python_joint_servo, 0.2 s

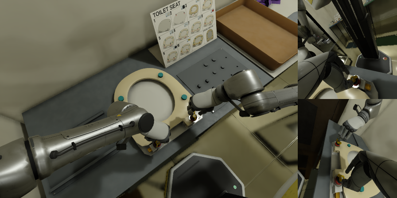R joints 13 36 -56 135 21 -73 15, 393 -58 95, 1 -2 -100, 53 85 -1, 9, tips 16 33 134, 17 69 135, 7 47 80, -11 43 71. L joints 76 56 -106 124 106 -38 -71, 394 148 96, 0 2 -100, 68 73 1, 10, tips 16 -32 134, 17 -69 135, 7 -47 80, -11 -44 71. Torso joints 843. Base. Camera 295 226 711, 40 -22 -89, -56 -83 -4
right.servo_j([0.230, 0.626, -0.980, 2.364, 0.374, -1.271, 0.263])
right.gripper.move(0.009)
right.move_thumb(0.016, 0.033, 0.134)
right.move_index(0.017, 0.069, 0.135)
right.move_middle(0.007, 0.047, 0.080)
right.move_ring(-0.011, 0.043, 0.071)
left.servo_j([1.318, 0.977, -1.853, 2.165, 1.858, -0.670, -1.232])
left.gripper.move(0.010)
left.move_thumb(0.016, -0.032, 0.134)
left.move_index(0.017, -0.069, 0.135)
left.move_middle(0.007, -0.047, 0.080)
left.move_ring(-0.011, -0.044, 0.071)
torso.move(0.843)
base.move(0.000, 0.000, 0.000)

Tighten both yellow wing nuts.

right.servo_j([0.395, 0.749, -1.024, 2.334, 0.743, -1.128, -0.039])
right.gripper.move(0.010)
right.move_index(0.016, 0.069, 0.135)
right.move_middle(0.007, 0.047, 0.079)
right.move_ring(-0.011, 0.043, 0.072)
left.servo_j([1.289, 1.066, -1.948, 2.263, 1.479, -0.413, -0.693])
left.move_index(0.016, -0.069, 0.135)
left.move_middle(0.007, -0.047, 0.079)
